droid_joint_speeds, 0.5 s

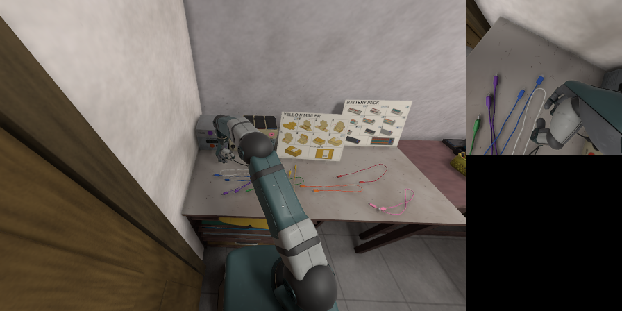R joints -24 57 60 72 -51, 587 216 86, -27 -63 -73, 12 73 -67, 13, tips 18 27 106, 17 67 108, 6 43 74. Torso joints 625. Base. Camera 20 176 757, 68 3 -74, 4 -100 0

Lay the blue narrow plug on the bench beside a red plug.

[-0.11, 0.08, -0.03, 0.24, -1.14, 0.87, 0.000, 0.000, 0.000, 0.000, 0.000, 0.000, 0.000, 0.000, 0.000, 0.000, 0.000, 0.000, 0.000]
